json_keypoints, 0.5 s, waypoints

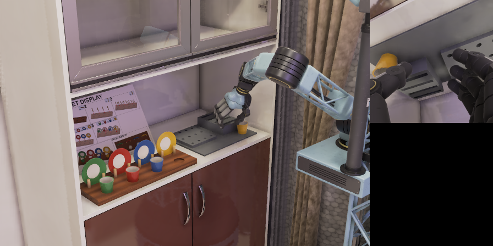R 597 190 109, 42 1 -91, 33 93 16, 64, tips 0 -45 176, 30 43 178, 0 43 178, -30 43 178. Camera -949 1700 970, 72 -58 -37, -63 -77 -1
{"arm": {"points": [546.5, 188.8, 217.3, 583.4, 150.6, 101.7, 611.4, 229.0, 115.5], "thumb": [0.0, -45.0, 176.1], "index": [30.3, 42.8, 178.1], "middle": [0.0, 42.8, 178.3], "ring": [-30.3, 42.7, 178.4]}}

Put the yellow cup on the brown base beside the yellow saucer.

{"arm": {"points": [552.7, 94.5, 212.3, 596.9, 45.8, 103.4, 629.2, 123.1, 114.8], "thumb": [0.0, -45.4, 176.1], "index": [30.3, 43.2, 178.7], "middle": [0.0, 42.4, 178.3], "ring": [-30.3, 43.0, 178.4]}}
